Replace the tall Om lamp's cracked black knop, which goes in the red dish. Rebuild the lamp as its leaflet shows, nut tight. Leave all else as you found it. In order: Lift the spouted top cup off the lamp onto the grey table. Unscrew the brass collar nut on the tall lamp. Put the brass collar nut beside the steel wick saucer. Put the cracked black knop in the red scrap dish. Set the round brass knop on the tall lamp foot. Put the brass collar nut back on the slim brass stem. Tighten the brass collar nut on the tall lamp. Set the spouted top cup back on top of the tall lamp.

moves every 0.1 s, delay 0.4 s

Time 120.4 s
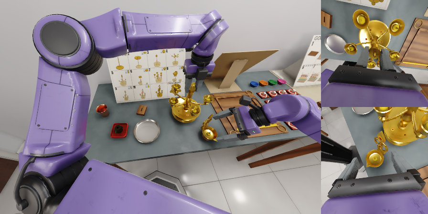C552 R560602305436576510515500599094e633563225 L535579340500600500600500499033e456524311 E518552

L500500501500575500500
L501500501500575500500
L501500501500575500500
L501500501500575500500
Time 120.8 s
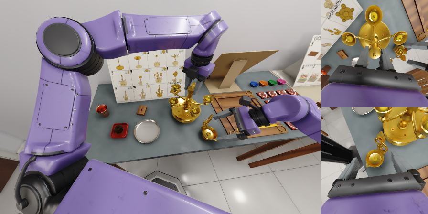C552 R560602305436576510515500599094e633563225 L535580340500600500566500425033e456525312 E518552

L501500500500575500500
L501500500500576500500
L501500500500576500500
L501500500500576500500
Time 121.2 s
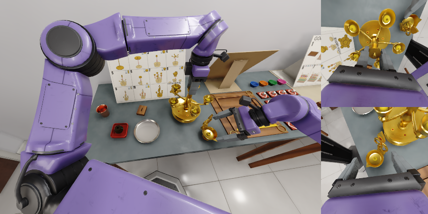C552 R560602305436576510515500599094e633563225 L535580340500600500489500401033e455526313 E518552

L500500500500575500500
L500500500500571500500
L500500500500552500500
L500500500500530500500
